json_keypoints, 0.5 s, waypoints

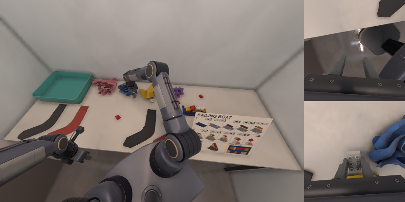R 619 -222 59, 1 -1 -100, 100 -9 1, 31. L 293 199 201, 0 0 -100, -80 -60 0, 44. Base. Head -33 55. Camera 35 -39 811, 49 -31 -82, -54 -84 0
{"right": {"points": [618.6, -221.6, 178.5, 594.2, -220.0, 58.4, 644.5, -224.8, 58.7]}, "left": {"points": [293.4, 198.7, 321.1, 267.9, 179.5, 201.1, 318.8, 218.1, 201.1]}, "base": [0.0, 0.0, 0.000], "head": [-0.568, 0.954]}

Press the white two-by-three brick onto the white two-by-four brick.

{"right": {"points": [487.9, -343.4, 236.5, 478.2, -341.1, 116.5, 497.7, -346.5, 116.6]}, "left": {"points": [293.1, 197.8, 321.3, 267.6, 178.8, 201.3, 318.5, 217.4, 201.4]}, "base": [0.0, -0.1, 0.000], "head": [-0.567, 0.954]}
